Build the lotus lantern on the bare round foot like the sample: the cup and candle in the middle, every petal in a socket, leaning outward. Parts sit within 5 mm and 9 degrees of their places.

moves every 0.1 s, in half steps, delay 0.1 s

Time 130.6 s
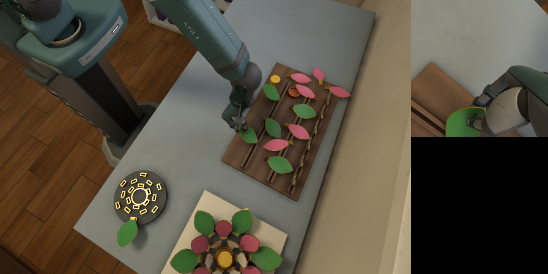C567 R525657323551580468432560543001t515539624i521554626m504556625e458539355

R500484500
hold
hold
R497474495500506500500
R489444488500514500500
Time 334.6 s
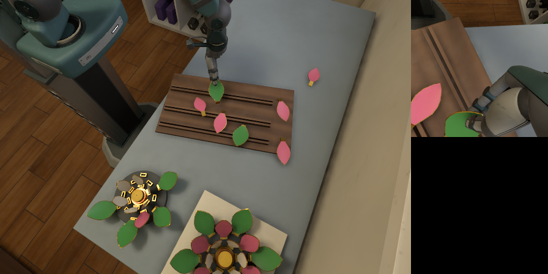C567 R501652370510580441487560579000t515537624i521551626m504552625e452522381

hold
R499494498
R498474496
R491450491
R472428472
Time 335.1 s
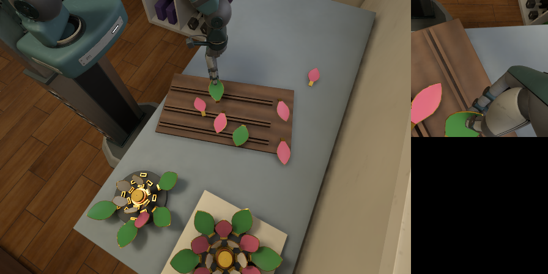C567 R501650370510580441487560579000t515537624i521551626m504552625e450520381

R453416448500502500500
R436428427500504500500
R422448414500504500500
R416468406501506502500
R412480404501510502500
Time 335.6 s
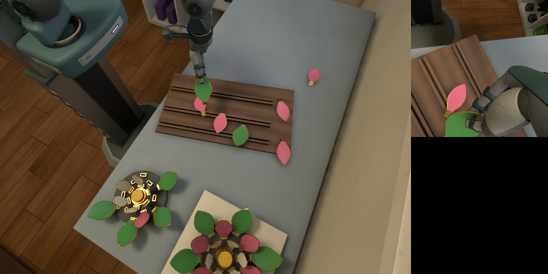C567 R488632355509580440489560579000t515537624i521551626m504552625e433506375

R412490404500512500500
R410496404500514500500
R410502404501514502500
R411506406500516500500
R416512411500516500500
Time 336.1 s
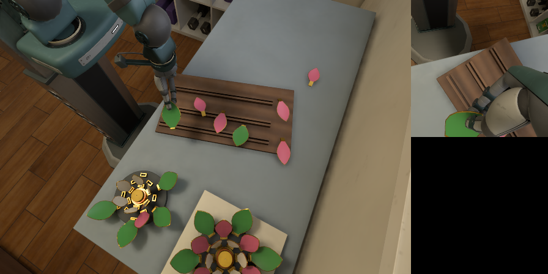C567 R465629330502580440497560580000t515537624i521551626m504552625e419501366

R422516419500514500500
R431522427500514500500
R441530438500512500500
R458540454500508500500
R473548469500506500500
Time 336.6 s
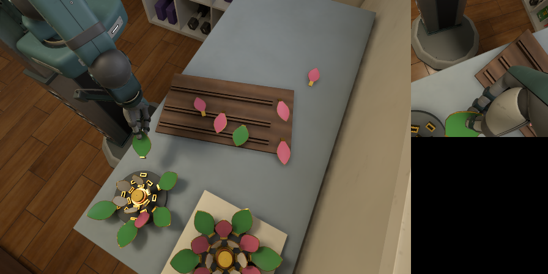C567 R445634309495580440507560580000t515537624i521551626m504552625e415503355

R486548482
R495544489
R497534490
R499526489
R499520489t500509497m501499499
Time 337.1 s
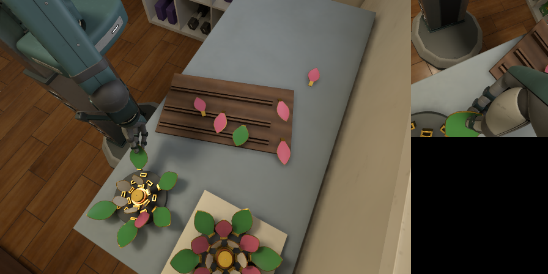C567 R441645304493580440509560579000t515537624i521551626m504552625e419509345

R498516492
R499508494
hold
R500500500
hold
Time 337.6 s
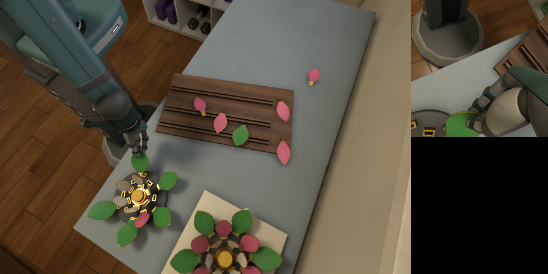C567 R441649302493580440509560579000t515537624i521551626m505553625e420511342

hold
R500502500500502500500
R502504499500504500500
R504504498500506500500
R502504499500506500500
R500508500
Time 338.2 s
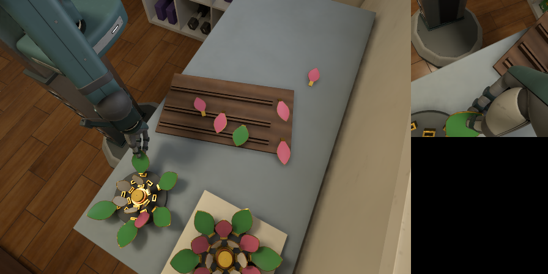C567 R442650302491580440512560579000t514537624i521551626m505553625e421512342

R500510500
R500510500
R500508500
R501508502t502508497
R499508503
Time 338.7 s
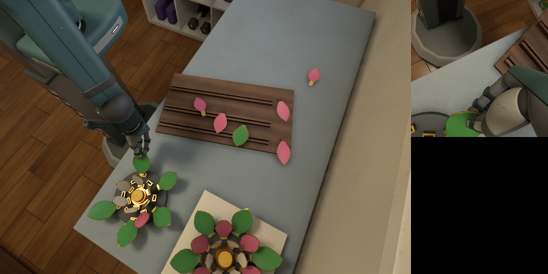C567 R442652302491580440512560579000t515537624i521551626m505553625e422513340

R500510504
R498512505
R499514507
R498514505
R500512504
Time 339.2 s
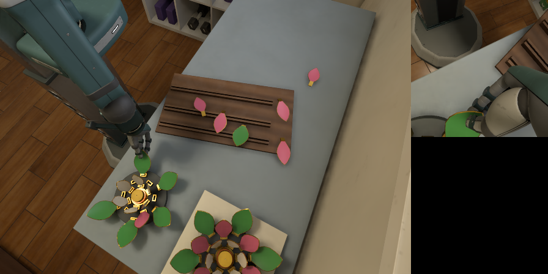C567 R441655303491580440512560579000t515537624i521551626m505553625e424515339

R501508502
R500504500
hold
hold
hold
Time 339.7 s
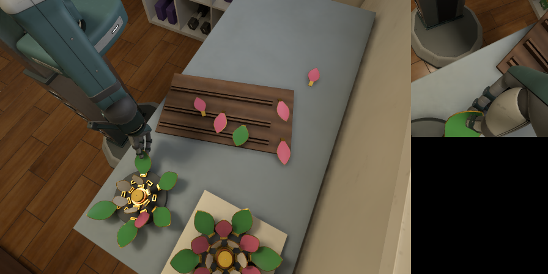C567 R441657303491580440512560579000t515537624i521551626m505553625e425516338

Rt501504499i500498499m500499500
Rt500501500i500499500m500499500
Rt500498500i500502500m500502500
Rt500496500i500504500m500504500
Rt500494500i500508499m500508500
Rt500494500i500509498
Rt500497500i500511499
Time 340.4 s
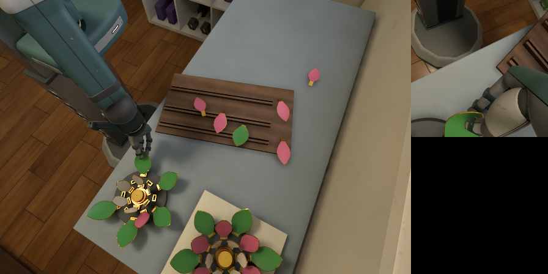C567 R441657303491580440512560579007t515533624i521553626m505557625e425516338

Rt500501500i500506500
R501494511t501500500i500504501m500502500
R503484528
R509472536500508500500t500494500i500505500m500507500
R515464533500520500500
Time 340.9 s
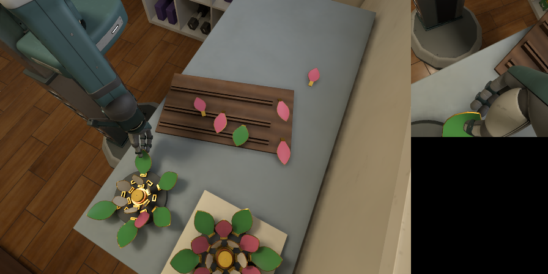C567 R442655306491580440512560579017t515531624i521563626m504562625e424515340

R526466520500542500500
R539478509500568500500
R552490505500584500500
R558496504500590500500
R562498506500592500500
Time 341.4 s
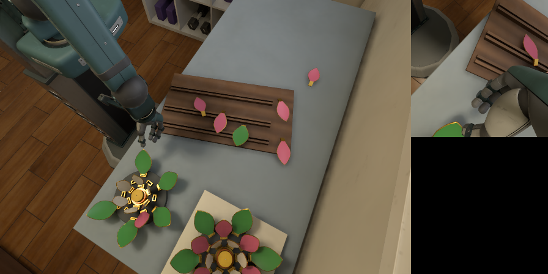C567 R449648312465580451546560565028t515525624i521568625m504568625e426512346

R564498507500594500500
R569500507500594500500
R573500505500594500500
R576500504500594500500
R578500503499596498500
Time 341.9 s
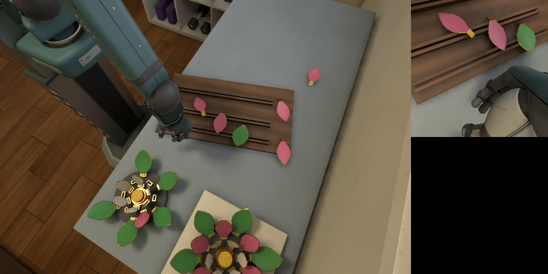C567 R466648315440580494579560508028t515525624i521568626m504568625e434518345

R580500499499596498500
R586500496500596500500
R587502494500596500500
R588506488499598498500
R588508484499598498500
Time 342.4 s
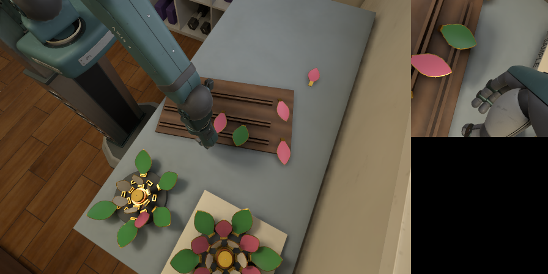C567 R488648317457579543556561444028t515525624i521568626m504568625e442525344

R587510480500596500500
R586514478500596500500
R582522476499594498500
R567528477499580498500
R547534482499556498500
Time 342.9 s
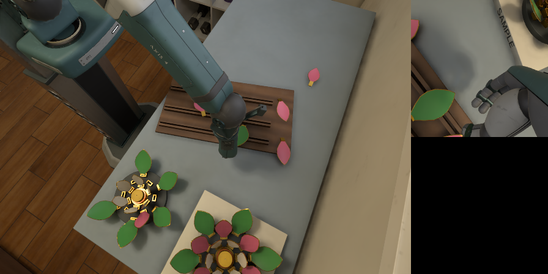C567 R513652312505580560493560421028t515525624i521568626m504568625e451538342

R526530489499532498500
R509516495
hold
R500500500500500500500
R500500500
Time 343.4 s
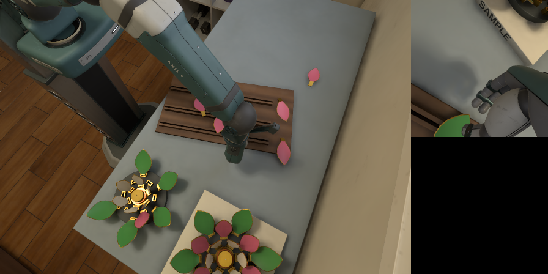C567 R521657310521580556472560425028t515525624i521568625m504568625e454545341

hold
R499510503
R498528505
R500540509500498500500
R502542513
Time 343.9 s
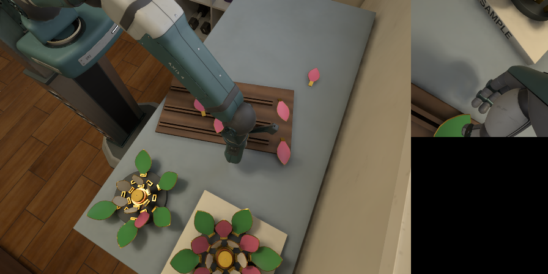C567 R520660310521580556471560425028t515525624i521568625m504568625e455546341

R505532518
R507516523
R509504527
R509500527
R507494523
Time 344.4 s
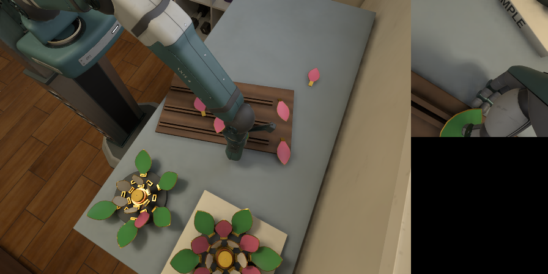C567 R522667316521580556472560425028t515525624i521568625m504568625e457550343

R507488519
R506482517
R505474513
R504472512
R504472512
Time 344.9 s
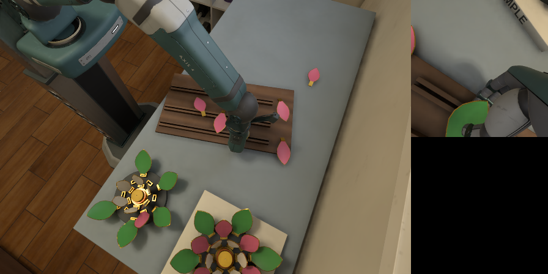C567 R524663321521580556472560425028t515525624i521568626m504568625e458546346

R505480509t500505500i500495500m500495500
R501492502
R500502496i500494500m500495500
R497504495t500504500i500494500m500495500
R497504495t500503500i500494500m500495500
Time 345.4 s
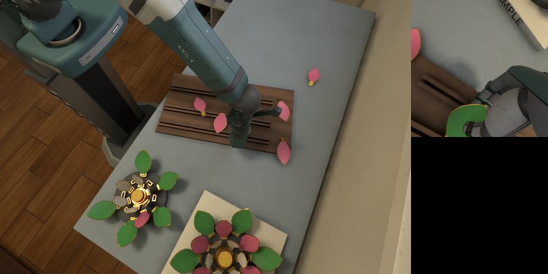C567 R524659322521580556472560425019t515530624i521563626m505564625e457544347

R497504495t500503500i500494500m500495500
R499504494t500503500i500494500m500495500
R499504494t500504500i500494500m500495500
R497504495i500494500m500495500
Rt500504500m500495499
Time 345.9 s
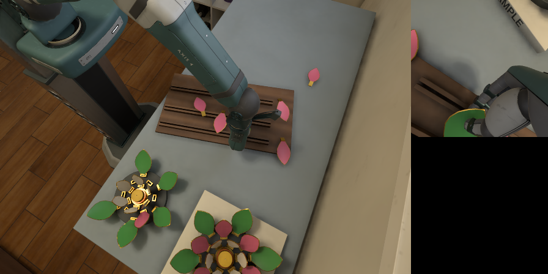C567 R524660320521580556472560425007t515534624i521555626m505557626e457545346

Rt500504500m500495500
Rt500502499i500496498m500499499
R500498500t501506498i500493498
R500494500t501508497i500493497m500499498
R500486500m500498499
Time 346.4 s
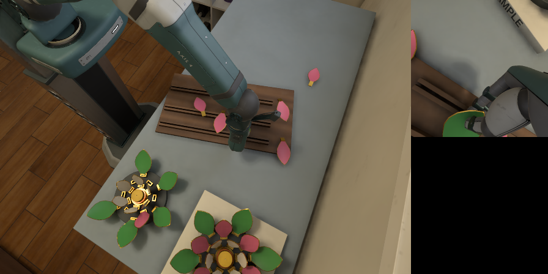C567 R524660320521580556472560425002t515535624i521551626m504553625e457545346

R500478500i499494498
R500470500
R500464500
R500470500
R500482500
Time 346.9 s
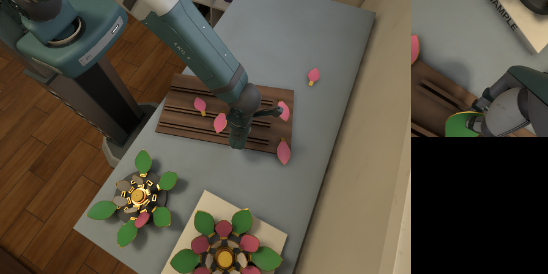C567 R524654320521580556472560425000t515536624i521550625m504553625e455541347

hold
hold
hold
R496474500
R487444497500504500500
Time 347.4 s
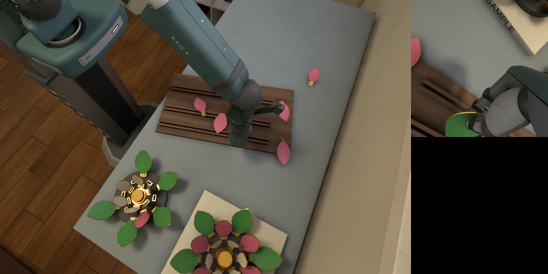C567 R523652320521580556472560425000t515536624i521550625m504553625e455539347

R464416491500514500500
R439406486500526500500
R409414481500538500500
R387432477501548502500
R374454473501554502500
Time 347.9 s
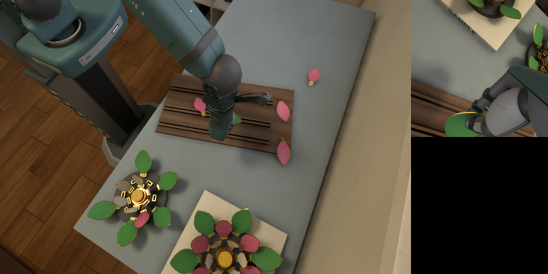C567 R509631316533580550457560433000t515536624i521549625m504553625e442522350

R368470471501558502500
R367482469501560502500
R365488470501562502500
R365496468501562502500
R365500470501564502500
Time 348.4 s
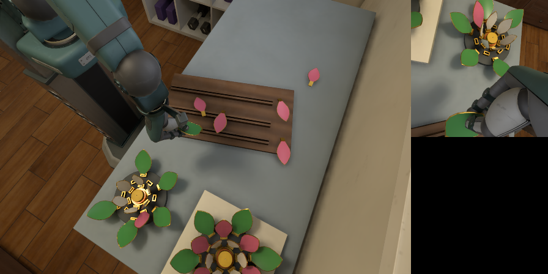C567 R475624307555580526428560465000t515536624i521549625m504553625e421506353

R367504469500566500500
R368508471500566500500
R369512473501566502500t502509498i500496499
R371516472503568501500
R379522475500564500500
